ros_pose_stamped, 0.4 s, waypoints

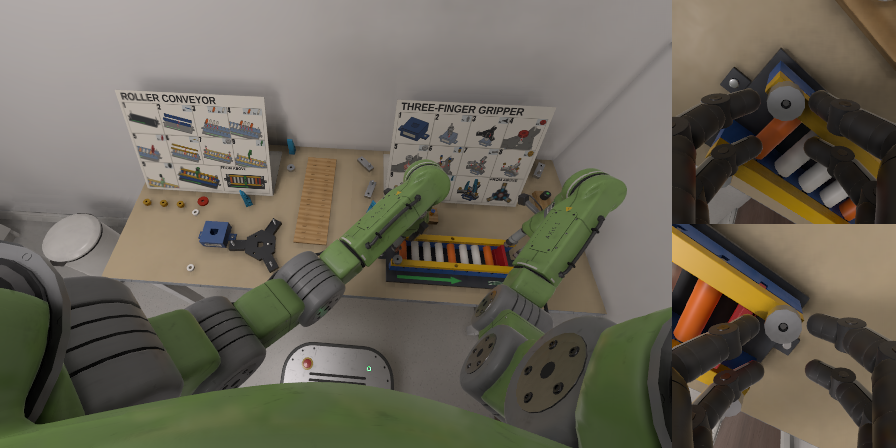R 456 -468 79, 0 1 -100, 59 -81 0, 31, tips 19 -23 146, 18 23 146, -18 23 146, -18 -23 146. L 455 -148 77, 0 0 -100, 66 -76 0, 31, tips 19 24 146, 18 -24 147, -18 -23 146, -18 23 146. Base. Camera 98 2 800, 47 4 -88, 8 -100 0
right_pose: {position: {x: 0.4562, y: -0.4676, z: 0.0786}, orientation: {x: -0.950, y: -0.312, z: -0.002, w: 0.002}}
right_gripper: {position: 0.0306}
right_thumb: {thumb_x: 0.0186, thumb_y: -0.0233, thumb_z: 0.1464}
right_index: {index_x: 0.0184, index_y: 0.0233, index_z: 0.1463}
right_middle: {middle_x: -0.0184, middle_y: 0.0229, middle_z: 0.1464}
right_ring: {ring_x: -0.0184, ring_y: -0.0230, ring_z: 0.1464}
left_pose: {position: {x: 0.4546, y: -0.1483, z: 0.0766}, orientation: {x: -0.937, y: -0.350, z: 0.000, w: 0.001}}
left_gripper: {position: 0.0315}
left_thumb: {thumb_x: 0.0185, thumb_y: 0.0236, thumb_z: 0.1463}
left_index: {index_x: 0.0184, index_y: -0.0238, index_z: 0.1465}
left_middle: {middle_x: -0.0184, middle_y: -0.0233, middle_z: 0.1460}
left_ring: {ring_x: -0.0184, ring_y: 0.0230, ring_z: 0.1463}
base: {forward: 0.0000, left: 0.0000, turn_left: 0.000}

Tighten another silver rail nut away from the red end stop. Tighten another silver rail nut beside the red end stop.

right_pose: {position: {x: 0.4536, y: -0.4674, z: 0.1143}, orientation: {x: -0.920, y: -0.393, z: -0.002, w: 0.001}}
right_thumb: {thumb_x: 0.0187, thumb_y: -0.0232, thumb_z: 0.1464}
right_index: {index_x: 0.0184, index_y: 0.0238, index_z: 0.1463}
right_middle: {middle_x: -0.0184, middle_y: 0.0233, middle_z: 0.1465}
right_ring: {ring_x: -0.0184, ring_y: -0.0232, ring_z: 0.1463}
left_pose: {position: {x: 0.4511, y: -0.1477, z: 0.1110}, orientation: {x: -0.890, y: -0.456, z: 0.000, w: 0.001}}
left_gripper: {position: 0.0313}
left_thumb: {thumb_x: 0.0184, thumb_y: 0.0242, thumb_z: 0.1464}
left_index: {index_x: 0.0184, index_y: -0.0246, index_z: 0.1458}
left_middle: {middle_x: -0.0184, middle_y: -0.0235, middle_z: 0.1459}
left_ring: {ring_x: -0.0184, ring_y: 0.0233, ring_z: 0.1462}
